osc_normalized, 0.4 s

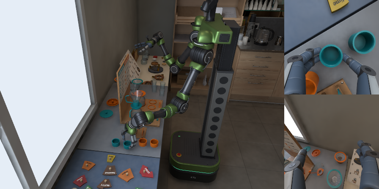R 597 -218 397, 85 40 -34, 42 -91 0, 126, tips 0 -75 146, 12 74 147, -12 74 147. L 527 611 28, 15 21 -97, 82 -57 0, 48, tips 0 33 145, 12 -33 147, -12 -33 147. Base. Camera 248 1663 1075, 14 -84 -52, -99 -16 -1

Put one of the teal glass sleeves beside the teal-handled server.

[0.000, 0.000, 0.000, 0.000, 0.000, 0.000, -1.00, 0.000, 0.000, 0.000, 0.000, 0.000, 0.000, 0.000, 0.000, 0.000, -0.099, -0.296, 0.331, -0.004, 0.017, 0.130, 0.47, 0.000, 0.000, 0.000, 0.000, 0.000, 0.000, 0.000, 0.000, 0.000, 0.000, 0.000, 0.000]
